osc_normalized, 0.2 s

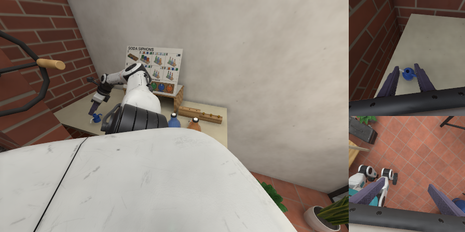R 264 -352 298, 0 0 -100, 0 -100 0, 128. L -315 791 86, -64 7 -77, 11 99 0, 44. Base. Head 79 38. Camera 86 84 531, 15 77 -62, 98 -19 0

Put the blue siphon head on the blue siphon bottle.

[0.000, 0.000, 0.000, 0.000, 0.000, 0.000, -1.00, -0.004, 0.006, -0.105, 0.000, 0.000, 0.000, 0.31, 0.000, 0.000, 0.000, 0.000, 0.000]
